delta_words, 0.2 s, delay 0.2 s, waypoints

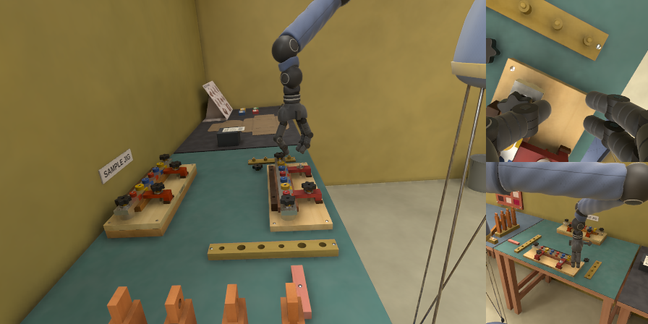R 161 344 986, 0 100 0, 95 0 32, 38, tips 0 -30 176, 15 30 178, -15 31 178. Camera 426, -3 36 93, 100 9 0

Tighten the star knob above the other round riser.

R left 19 down 1 near 35 ccw 1 open 1t500499500i500500500m500500500
